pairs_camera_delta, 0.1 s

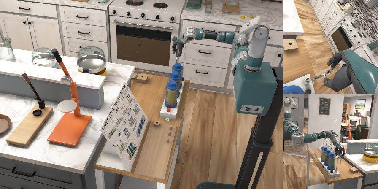R 244 -282 2186, 0 79 61, -43 -55 71, 36, tips 15 22 124, 24 73 126, 6 72 125, -10 40 66, -21 39 59. Base. Camera 2185, 2 -80 -60

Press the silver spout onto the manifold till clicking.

position x=+2 y=-3 z=+5 rotation rx=+0.5 ry=-20.6 rz=-15.1 grip=-1 thumb thumb_x=+0 thumb_y=+0 thumb_z=+0 index index_x=+0 index_y=-1 index_z=+0 middle middle_x=+0 middle_y=+0 middle_z=+0 ring ring_x=+0 ring_y=+0 ring_z=+0 little little_x=+0 little_y=+1 little_z=-1
